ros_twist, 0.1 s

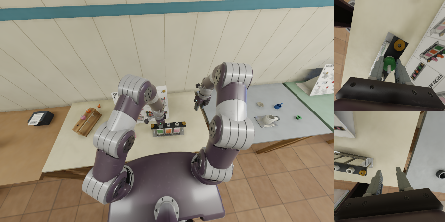R 451 -302 1067, 0 0 -100, 33 -95 0, 38. L 396 -12 983, 0 0 -100, 97 23 0, 32. Base. Camera 15 -12 1711, 56 -8 -82, -14 -99 0

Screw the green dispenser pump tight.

right_twist: {linear: {x: 0.000, y: 0.000, z: 0.000}, angular: {x: 0.00, y: 0.00, z: 0.00}}
right_gripper: {position: 0.038}
left_twist: {linear: {x: 0.000, y: 0.000, z: 0.000}, angular: {x: -0.01, y: 0.00, z: -2.22}}
left_gripper: {position: 0.000}
cmd_vel: {linear: {x: 0.000, y: 0.000}, angular: {z: 0.00}}
